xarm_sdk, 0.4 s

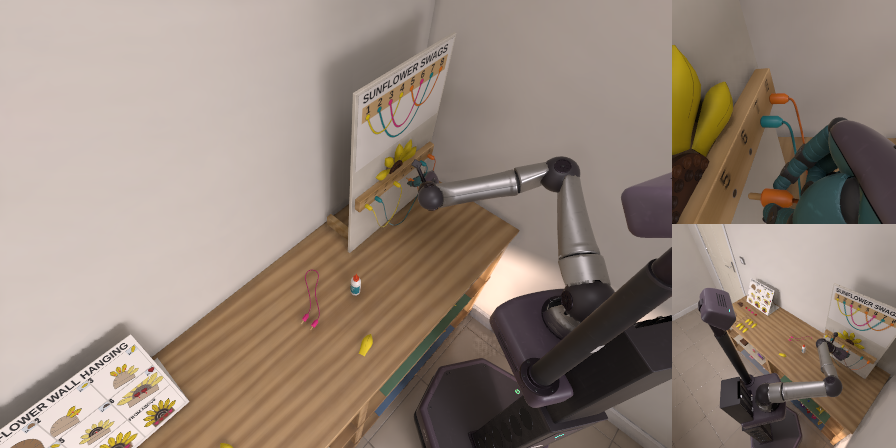R 661 228 1075, 64 33 -69, 45 -89 0, 3, tips 15 33 125, 16 60 126, 7 43 69, -9 41 61, -22 40 55. Base. Camera -259 686 2096, 61 -12 -79, -20 -98 -1
arm.set_servo_cartesian([660.9, 228.0, 1074.5, -179.9, -46.1, 26.8])
arm.set_gripper_position(28)
arm.move_thumb(15.3, 33.3, 124.7)
arm.move_index(15.8, 59.7, 125.8)
arm.move_middle(6.6, 43.3, 68.6)
arm.move_ring(-9.5, 40.8, 60.6)
arm.move_little(-21.6, 40.4, 55.2)
base.move(0.0, 0.0, 0.0)

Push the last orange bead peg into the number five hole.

arm.set_servo_cartesian([665.2, 229.9, 1076.4, -180.2, -45.9, 27.2])
arm.set_gripper_position(0)
arm.move_thumb(15.8, 40.6, 122.6)
arm.move_index(16.8, 52.8, 123.7)
arm.move_middle(6.5, 43.2, 69.0)
arm.move_ring(-9.6, 40.4, 60.7)
arm.move_little(-21.4, 40.4, 55.2)
base.move(0.2, 0.2, 0.0)
